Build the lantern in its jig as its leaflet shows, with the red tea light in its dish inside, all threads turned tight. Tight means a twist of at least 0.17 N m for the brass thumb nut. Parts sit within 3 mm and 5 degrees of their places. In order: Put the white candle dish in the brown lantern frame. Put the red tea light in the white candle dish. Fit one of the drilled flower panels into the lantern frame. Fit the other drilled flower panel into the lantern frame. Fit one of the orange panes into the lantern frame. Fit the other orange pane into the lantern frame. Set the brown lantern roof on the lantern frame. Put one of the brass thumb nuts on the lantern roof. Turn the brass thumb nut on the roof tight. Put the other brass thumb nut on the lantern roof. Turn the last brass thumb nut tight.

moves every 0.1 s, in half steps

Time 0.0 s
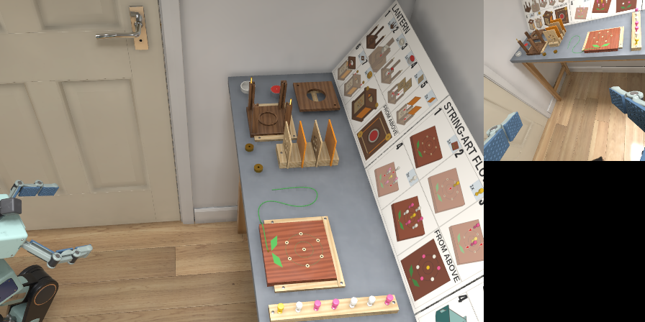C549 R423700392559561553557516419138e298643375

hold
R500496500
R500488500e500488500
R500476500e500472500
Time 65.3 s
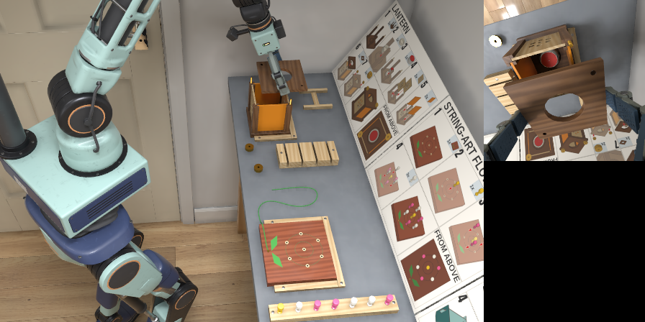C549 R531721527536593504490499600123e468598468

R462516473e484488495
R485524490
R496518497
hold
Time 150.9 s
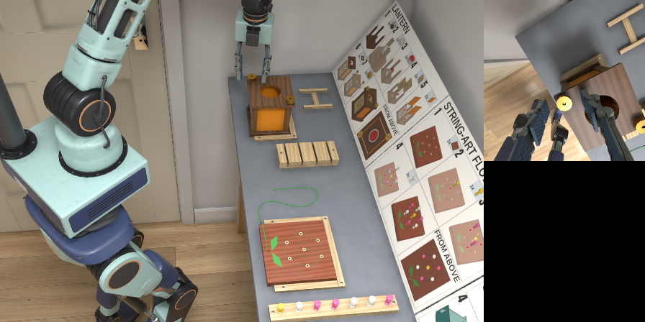C549 R511725534499600501599501485060e463603483

hold
R500494500
R500484500
R500468500
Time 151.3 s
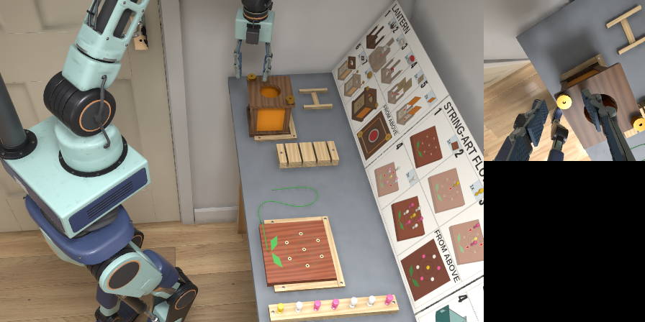C549 R511723534499600501599501485060e462602482

R496446497502500499500
R489432488508500493500
R477426474515500485500
R466430464521500480500
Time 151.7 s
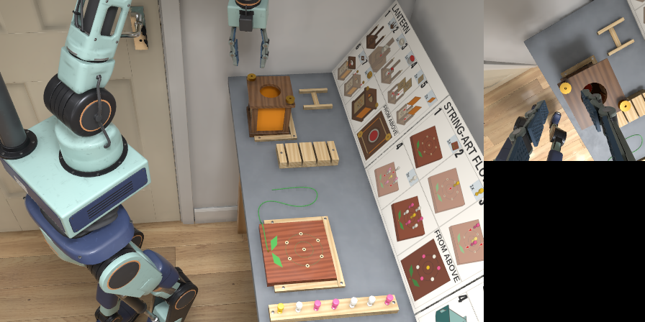C549 R508708530507599509599495485060e453593474

R463440461524500478500
R467454465522500481500
R478470476514500488500
R489484488506500494500
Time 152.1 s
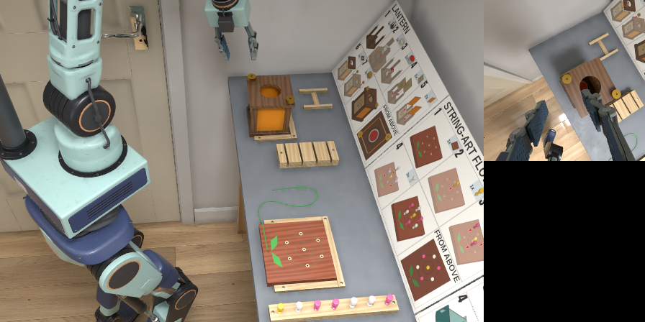C549 R502700524520595522597484483060e437584457

R495494496501500497500
hold
hold
hold
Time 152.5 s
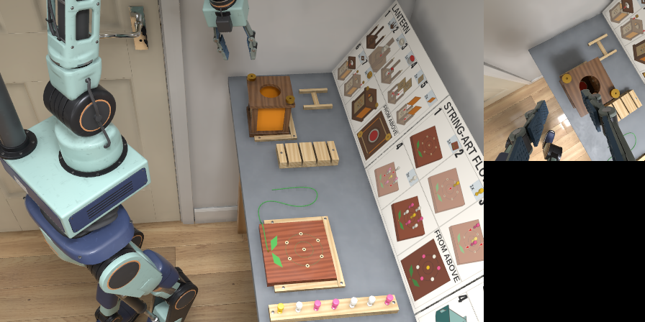C549 R502699523520595522597483483060e436584455

hold
hold
hold
hold
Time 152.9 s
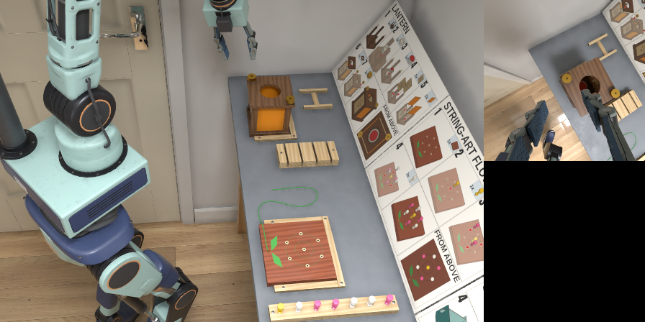C549 R502699523520595522597483483060e436584456

hold
hold
hold
hold
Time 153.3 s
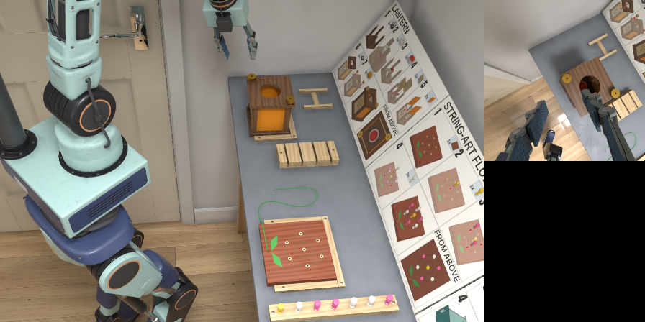C549 R502699523520595522597483483060e436584456

done
